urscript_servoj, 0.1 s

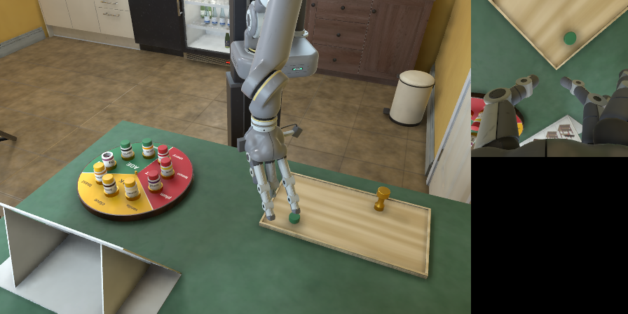R joints -2 40 -23 95 7 54 -54, 638 -143 120, 4 1 -100, 98 17 5, 41, tips 0 -33 175, 30 125 157, 0 32 178, -30 118 163. Torso joints 820. Base. Camera 1351 -338 769, -78 14 -60, 18 98 -1
servoj([-0.0408, 0.7018, -0.3967, 1.6586, 0.1245, 0.9497, -0.9494])
rq_move(186)
set_thumb([0.000, -0.033, 0.175])
set_index([0.030, 0.125, 0.157])
set_middle([0.000, 0.032, 0.178])
set_ring([-0.030, 0.118, 0.163])
set_torso([0.820])
set_base([0.000, 0.000, 0.0000])

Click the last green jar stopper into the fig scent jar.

servoj([-0.1084, 0.7432, -0.3809, 1.6122, 0.1224, 0.9506, -0.8748])
set_thumb([0.000, -0.034, 0.175])
set_middle([0.000, 0.031, 0.177])
set_ring([-0.030, 0.122, 0.159])
set_base([0.000, 0.000, 0.0001])
